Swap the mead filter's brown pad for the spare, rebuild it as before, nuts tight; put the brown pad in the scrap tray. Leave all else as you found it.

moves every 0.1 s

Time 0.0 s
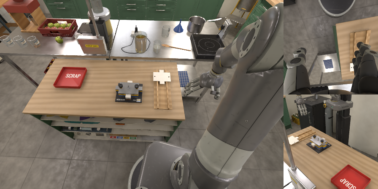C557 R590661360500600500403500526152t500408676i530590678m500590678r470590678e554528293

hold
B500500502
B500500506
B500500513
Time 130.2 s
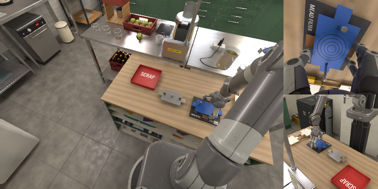C557 R622705357500600501515499599140t500433678i530569679m500596676r470554678e591554311

hold
Rt500528501
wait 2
R499501500
R499500499500501500500
hold
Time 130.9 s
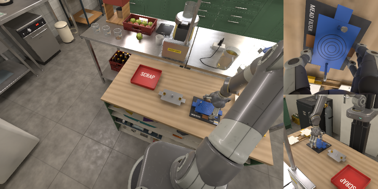C557 R622705357500600500515500599139t500434679i530569679m500596676r470555678e590554311

R499499499
R500497499
R500497500
R500497500
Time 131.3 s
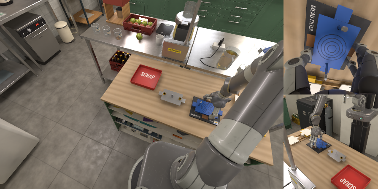C557 R621704357500600501516499599139t500434679i530570679m500596676r470555678e590553310

hold
hold
hold
R500497500499500500500
R500493499499500501500
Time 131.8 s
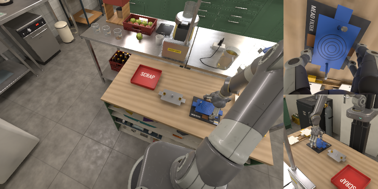C557 R621704357501600500516500599139t500434679i530570679m500596676r470555678e590553310

R500488500
R500485500
R500483500
R500483500
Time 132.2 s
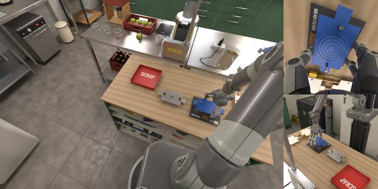C557 R621698357500600500516500599139t500434679i530570679m500596676r470555678e588549308

R500483500
R500483499
R500483499
R500483500
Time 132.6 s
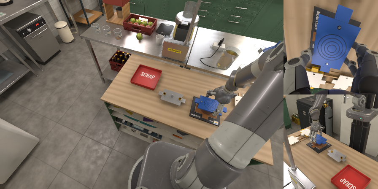C557 R622691356500600500516500599139t500434679i530570679m500596676r470555678e586545304

R500482500
R501482499
R503485497
R508489495
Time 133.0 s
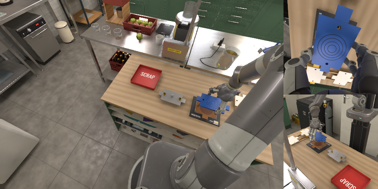C557 R622683356500600500516500599139t500434679i530570679m500596676r470555678e584541301

R519492489499501501500
R529494482
R538496476
R544498472
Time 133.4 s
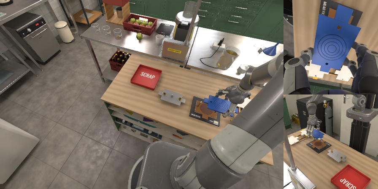C557 R632680350499600499516501599139t500434679i530570679m500596676r470555678e588542296

R546499471
R546500471
R545500471500501499500
R545500471
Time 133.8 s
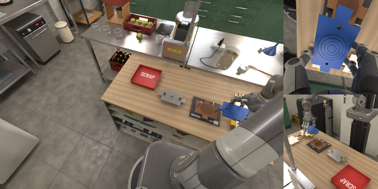C557 R652680337499600499517501599139t500434679i530570679m500596676r470555678e598545291

R545501471
R544504472
R538512475
R529520481
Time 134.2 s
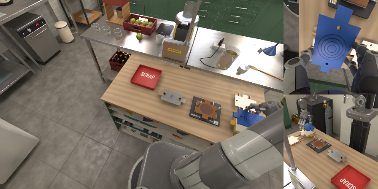C557 R674683324499600499517501599139t500434679i530570679m500596676r470555678e608551286

R518525489
R509526494
R503521498
R501513500
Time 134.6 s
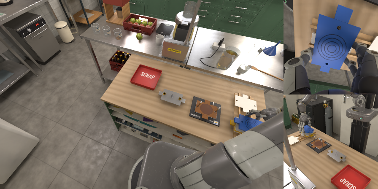C557 R679694320499600499517501598139t500434679i530570679m500596676r470555678e615559286

R500505500
R499501500
hold
hold
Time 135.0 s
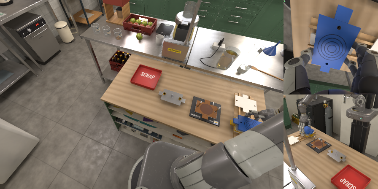C557 R679696320500600499517501598139t500434679i530570679m500596676r470555678e615560287

hold
R500502500
R500505500
R500509500500500501500
R500510500
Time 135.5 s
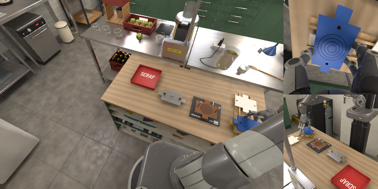C557 R679697320500600499517501599139t500434679i530570679m500596676r470555678e616561287

R500508500
R500505500
hold
hold
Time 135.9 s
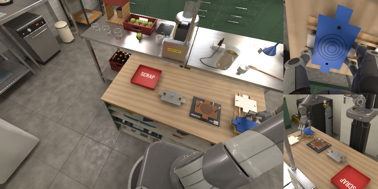C557 R679701320499600499517501599139t500434679i530570679m500596676r470555678e617563288

hold
R499500500t500524501i500487502r500487500
Rt500511503i500499501m500498500r500508503
Rt500496503i500527496m500497501r500533500
Rt500476497i500548482m500496501r500561483
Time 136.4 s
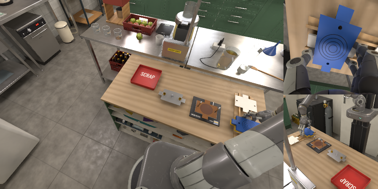C557 R679701320499600499517501599135t500436681i530578679m500594677r470567681e617563288

Rt500474496i500539485m500496501r500551481
Ri500523487m500497501r500530485
R500500499t500488496i500512490r500516488
Ri500507494m500497502
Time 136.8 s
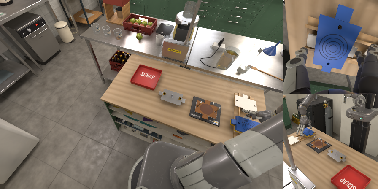C557 R679701320499600499517501599152t500411677i530619662m500593677r470620661e617563288

hold
R500497500t500507499i500505496m500497501
R500492500t500512500
R499484500t500511500
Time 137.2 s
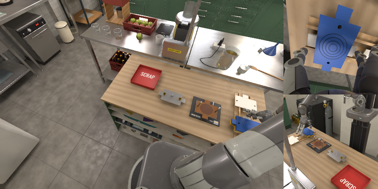C557 R679699320499600499517501599152t500415676i530624658m500590678r470622659e617562287

R499475500500501500500t500509499
R496468501500503500500t500507499
R491467503500507500500t500506500
R483471506500513500500t500505500
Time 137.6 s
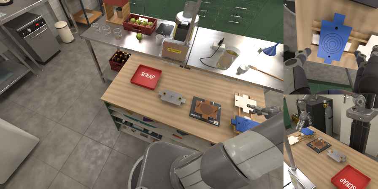C557 R677687321500600500523500597142t500425676i530625657m500590678r470622659e611554286

R472476510500521501500t500504500
R461483513500529500500t500504500
R451491516500537500500t500504500
R445497518500541500500
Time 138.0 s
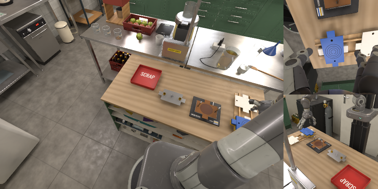C557 R661679326500600501562500578137t500430676i530625657m500590678r470622659e597544290

R445500518500541500500t500503500
R446500518500541501500
R446500518500541501500t500500501
R446500518499541500500t500497501i500498501m500488504r500501499
